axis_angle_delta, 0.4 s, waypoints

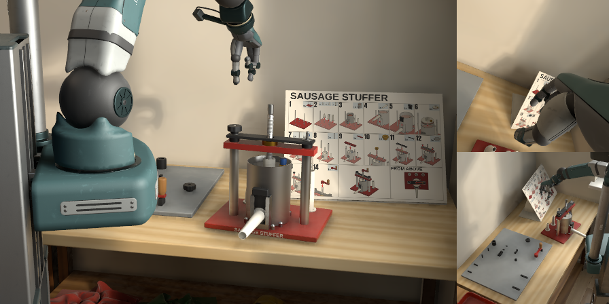R 410 466 1178, -5 6 -100, 71 71 1, 30, tips 15 15 125, 15 78 125, 7 43 74. Base. Camera 63 -1047 1391, 19 95 -25, 98 -20 1

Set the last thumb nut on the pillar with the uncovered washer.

position: -8.9 8.9 -2.5; rotation: -0.06 -0.08 0.99 13.7; thumb: 0.0 0.0 0.0; index: 0.0 0.1 0.0; middle: 0.0 0.0 0.0
base: 0.0 0.0 0.0
